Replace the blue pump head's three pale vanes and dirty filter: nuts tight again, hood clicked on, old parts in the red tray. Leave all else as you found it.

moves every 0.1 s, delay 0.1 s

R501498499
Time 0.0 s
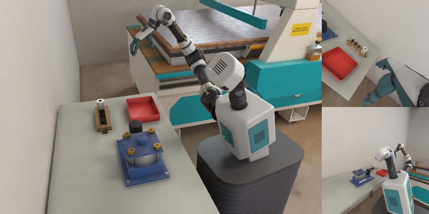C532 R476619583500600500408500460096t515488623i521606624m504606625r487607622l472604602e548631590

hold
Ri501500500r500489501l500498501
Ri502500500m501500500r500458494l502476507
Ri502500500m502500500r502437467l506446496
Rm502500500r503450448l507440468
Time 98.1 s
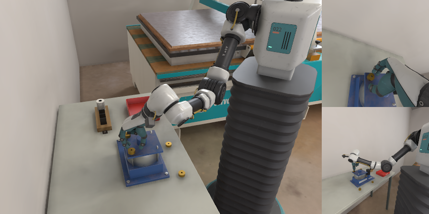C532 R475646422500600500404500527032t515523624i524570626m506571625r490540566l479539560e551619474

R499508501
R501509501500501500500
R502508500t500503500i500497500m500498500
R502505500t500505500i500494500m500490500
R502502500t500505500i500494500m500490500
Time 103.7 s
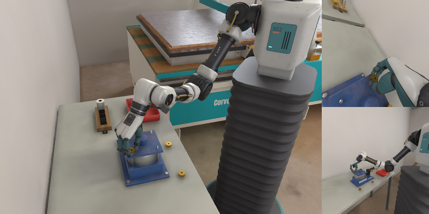C532 R474652422500600501445501416016t517532624i524561625m505563625r490540558l479540552e541626496

R500497500499448499500r499501499l500501499
R500497500499451499500
R500497499499455500500
R500497499499459500500t499529488i497486495r500501499
R500497499499470500500t499515495i499493498m500493497
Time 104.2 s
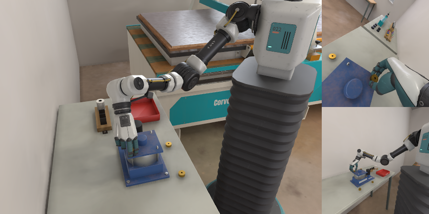C532 R474652423500600501532501405016t517531624i524561625m505563625r490541557l478541551e526613494

Rt499500500i501500500m500501500r500499500
R501497499500509500500t500498500i500502500m500503500r500499501
R501497500500528500500t499497500i500504500m500505500
R501498500500539500500t498496500i499506500m500505500r500500502l500499502
R502498500500545500500t498496500i499506500m501503500l500499503
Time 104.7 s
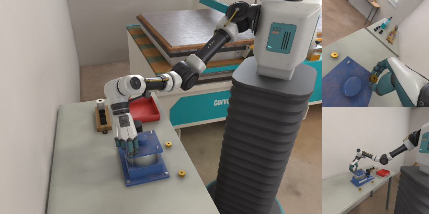C532 R473652422500600501524501403024t517527624i524565625m505567625r490541557l478541551e525612493

R503498500499548500500t498498500r500499505l501497504
R503498500499551500500i500501500l501499505
R501498500500554500500i500499500
R501499499501556500500r500500502l500500503
R501499499501556500500r500500502
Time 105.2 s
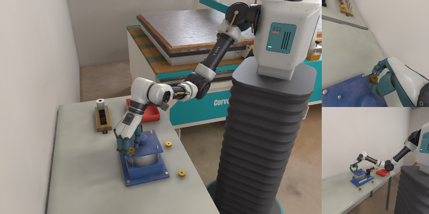C532 R473652422501600500435500424030t515524624i524569625m506569625r490540563l479539557e539626498

R502499500501556501500r500500502l500500502
R502498500501556501500r500500502
R501498499501555500500
R501498500501555500500t500503500i500497500m500497500
R501498500501551500500t500505500i500496500m500495500
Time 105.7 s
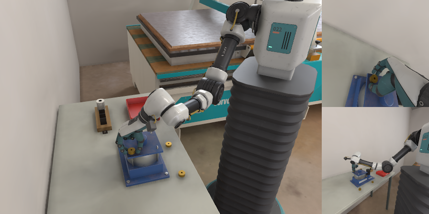C532 R473652422500600499401501517029t515525624i523569625m506569625r490540565l478539560e550623479

R502498500501544500500i500496500
R502498500501538500500t500504500i500496500m500495500
R502498501501524500500t500499500i500496500m500499500
R502497501500507500500t501510497i499496499m500495498l501500499
R502498501500487500500t503523492i498491497m499489495r500501498l501500497
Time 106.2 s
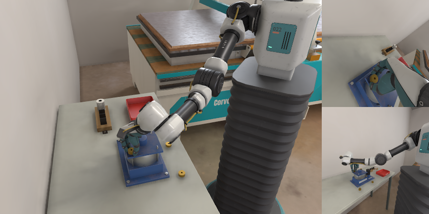C532 R473652422500600500432500573022t514528625i524564626m506565626r490540566l478539560e545604464

R502498501500471500500t505533486i498485494m499484493r500500497
R502497501500462500500m499486493r500500497l501500497
R501497501500454500500t503531487i498483494m500485493r500500497l501500497
R500497500499448500500t501530487r500500497
R501497500499445500500t500527489i497486495m500487495r500500497l500500498
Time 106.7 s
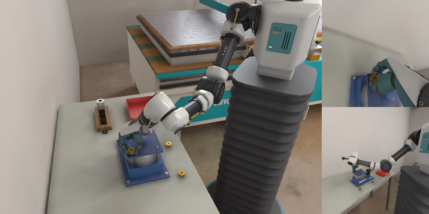C532 R474652422501600500402501518016t517531624i525563625m506563624r490540561l479539555e550619475

R501497500500444501500t501531487i497485495m500486494r500500497l500500498
R501497500500444501500i497485494l500500498
R501497500499444500500r500501498l500501498
R501498499499444499500
R501497499500444499500
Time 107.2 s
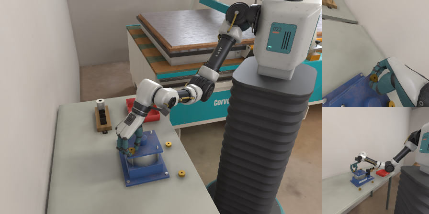C532 R473652423500600501435500424017t517531624i525563625m506563625r491540558l479540552e543627494

R501497499500446500500t500531487r499501499l500501499
R501498499499449499500
R501497499499453499500
R501497499499457499500r500502499l500501500
R501497499500462499500t500524491i497489496m500490495r500501499
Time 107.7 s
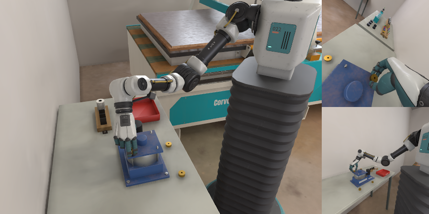C532 R473652423499600501523501403017t517531624i525562625m506563625r490541557l478541551e527616496

R502497499500478499500t500508498i499496499m500496499r500499500
Rt500499500i500501500m500501500l500499500
Rt499497500i500503500m500503500
Rt499496500i500504500m500505500
hold
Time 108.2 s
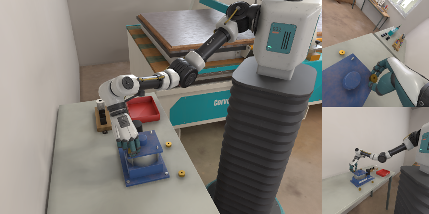C532 R473652422500600500549500413023t518527624i525565625m506565625r490541557l478541551e523606488

Ri500501500
Rt499499500i500501500r500500503l501499502
Rt498499500i499501500m500501500r500499504l501499505
Rr500500507l501499505
R502499502r500500505
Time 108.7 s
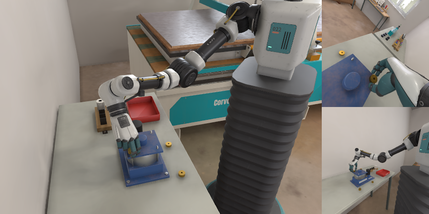C532 R473652422500600500549500413028t516525624i524568625m506568625r490540560l478540555e523606488

Rl500500502
R502498501r500500502l500500502
Rr500500502
Rl500500502
R502498500500510500500r500500501
R502498500500526500500l501500501
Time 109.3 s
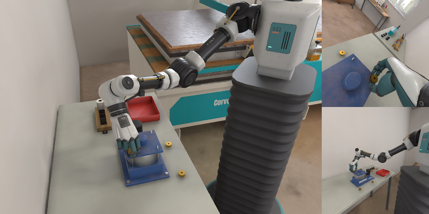C532 R473652422500600500547500412029t515525624i524568625m506569625r490540566l478539559e523606488

R502498502500537500500
R502498501500544500500
R502498500500548500500
R502499499500552501500
R502499499500554501500
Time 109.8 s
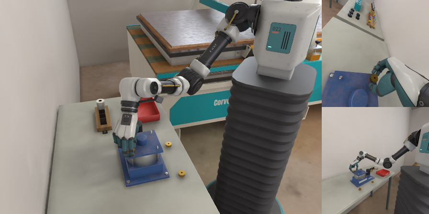C532 R473652423501600500473500404029t515525624i524568625m506569625r490540566l479539560e532621499

R502499499500555500500
R501498500500555500500
R501498500501556500500
R502499500501557500500
R502499499501556500500
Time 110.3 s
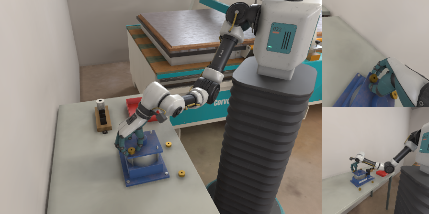C532 R474652423501600499403501475029t515525624i524568625m506569625r490540566l479539560e548627488

R502498499502555500500t500502500i500499500m500498500
R502498500502551500500t500505500i500496500m500496500
R502498500502544500500m500496500
R501498500501539500500t499504500i500496500m500495500
R501497501500526500500t500499500i500501500m500495500
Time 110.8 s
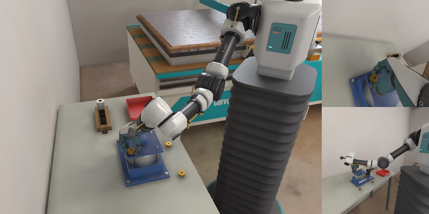C532 R473652422500600500426500567022t515528624i524565625m506565625r490540566l479539560e546608466

Rt501509497i499497499m500496498r500500499l500500499
R503498501500489500500t503522492i498491497m499490495r500500497l500500497
R503497501500472500500t504533486i498485495m499486492
R502497501500462501500t502529489i498487496m499486494r500500497l501500497
R501497501500455501500t501528489i498486495m500486494r500500497
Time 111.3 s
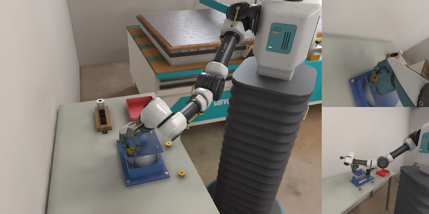C532 R474652422500600500411500546017t517531623i524563625m506564625r490540563l479540556e549615471

R501497501500448500500t501529488i498485495m500485493l500500498
R501497501500445500500r500500497l500500498
R501497501500444500500t500529487l500500498
R501497500499444500500r500501497l500501498
R501497500499444500500
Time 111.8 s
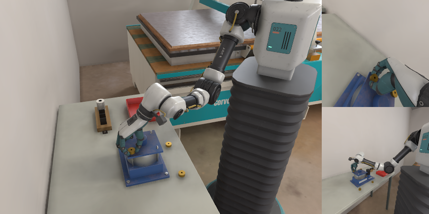C532 R474652423501600501409501459017t517532624i524563625m507564625r490540559l479540554e549626487

R501497500499444500500
R501497500499444500500r500501499l500501498
R501497500499446500500
R501497500499447499500
R501497499499451499500r499501499
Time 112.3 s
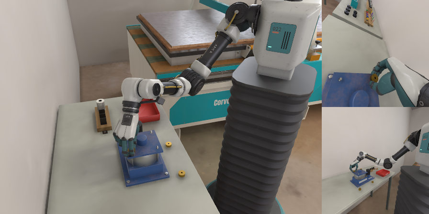C532 R474652423499600501487501401017t516531624i524563625m507564625r490541557l478541551e533622499

R501497499499456499500
R502497499500461500500t501524491i498489497m499488495
R502497499500476500500t500510497i499496499m500495498r501500500
R502497499499494499500t500499500i500501500m500501500
R502497500500515499500t500498500i500503500m500503500
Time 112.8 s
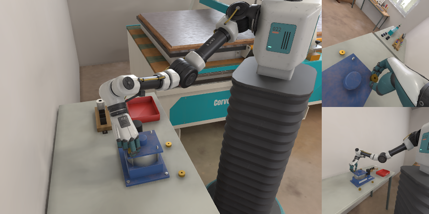C532 R473652422500600500549501413019t516529624i524563625m507564625r490542556l478541551e523607489

R502497501500532500500t500497500i500505500m500505500
R502498501500542500500
R502498501500546500500i500501500m500501500
R502499500500550500500t500498500i500501500m500500501r499499502l500500503
R502499499500553500500t499499500r499498506l500499503
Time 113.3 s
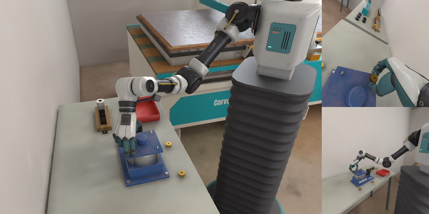C532 R473651423500600500484501401027t516526624i524567625m507568625r491542557l478541551e530619499

R502499499500555500500m500501500l501498506
R502499499500556501500l500499503
R501498500501556501500r500500502l500500503
R501498500501556500500r500500502l500500502
R501499500501556500500r500500502
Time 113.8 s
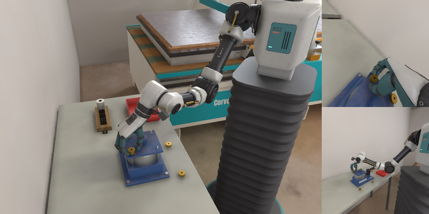C532 R473651423500600499407500462028t515525624i524568625m507569625r490540563l478540557e547627490

R502499500502556500500r500500502l500500502
R502498500502555500500t500504500i500497500m500495500r500500502l501499502
R502497500501548500500
R502498500501541500500i500497500m500495500
R502498500501535500500t500503500i500497500m499500500
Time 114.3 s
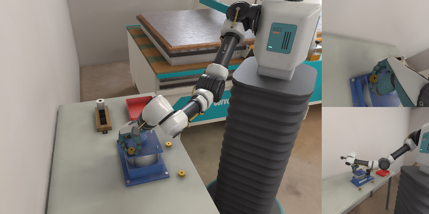C532 R473652422500600500420500560022t515528624i524566625m507565625r490540566l479539560e547611468

R502497501500520500500t500501500i499500500m500499499
R502497501500501500500t502514496i499494498m499493497r500501498l500501498
R502498501500482500500t503526491i498488496m499487495r500500497l500500497
R502497501500468500500t504531487i498485495m499485494r500500497l501500497
R501497501500459500500r500500497l501500497
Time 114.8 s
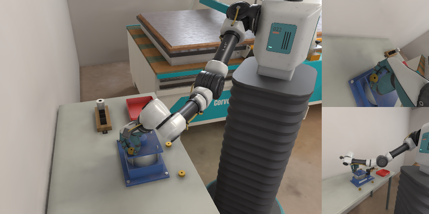C532 R474652422500600500420500560018t515531624i524565625m505563624r490540564l479539558e547609466

R501498500500452500500t503530487i498483494m500486494r500500497
R501497500499447501500r500500497l500500498
R501497500499445500500r500500497l500500498
R501498500500444500500
R501498499500444501500r500501497l500501498
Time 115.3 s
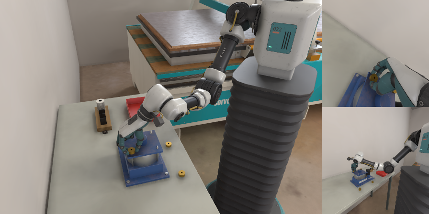C532 R474652423501600500404501471017t515531624i524564625m506562624r490540559l479539554e550626485

R502497499500444501500
R502498499500445500500
R502498499500445499500r500501499l500501499
R502498499499447499500
R503498499499449499500
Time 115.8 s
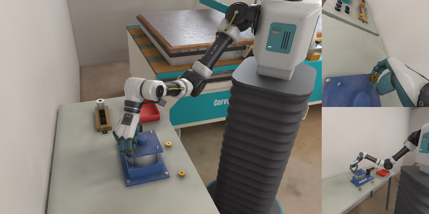C532 R473652423500600501476501403017t515531624i524564625m506562624r490541557l478541552e535623499

R503497499499453499500r499501499l500501499
R503498499500458499500
R503497500499467500500t502519493i498490497m500492497r500501500
R504497500499482500500t500503499i500498499m500499499r501500501l500499501
R503498500500502500500t500499500i500502500m500502500r501499501
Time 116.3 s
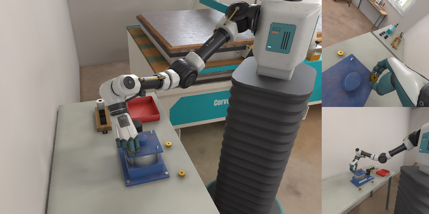C532 R473652422500600500548500412018t515530624i524564625m506562625r490542556l478542551e523608490

R503498500500523500500t500497500i500504500m500504500r500499500
R503498501500536500500i500505500m500505500
R503498502500543500500t501499499i500501500
R502499500500548500500
R501499499500552500500t500498500i500499500r500500503l501499502
